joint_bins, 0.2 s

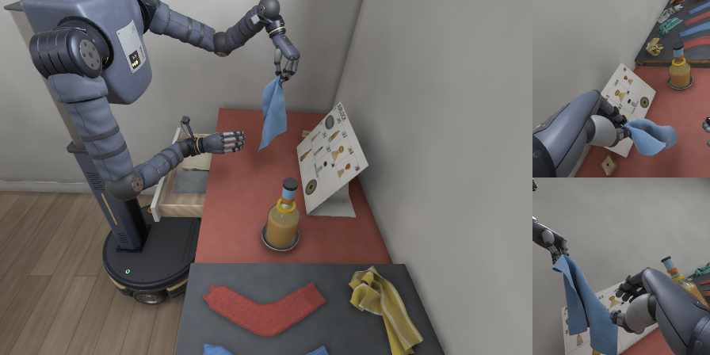R joints 11 17 -77 91 -95 -82 163, 437 6 971, 89 45 -6, 39 -70 60, 25, tips 15 27 125, 21 67 125, 4 67 125, -13 68 121, -27 70 109. L joints 59 28 -36 99 60 -91 14, 576 102 1161, -7 -9 -99, -81 59 0, 0, tips 15 -38 125, 21 -51 126, 4 -49 126, -12 -47 121, -27 -49 109. Torso joints 809. Base. Camera 492 -847 1572, 5 73 -69, 100 1 8

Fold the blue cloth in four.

125 131 131 134 142 135 134 65 128 128 128 128 128 128 128 128 128 128 128 128 128 128 128 131 127 129 119 141 128 107 0 128 128 128 128 128 128 128 128 128 128 128 128 128 128 128 128 128 128 128
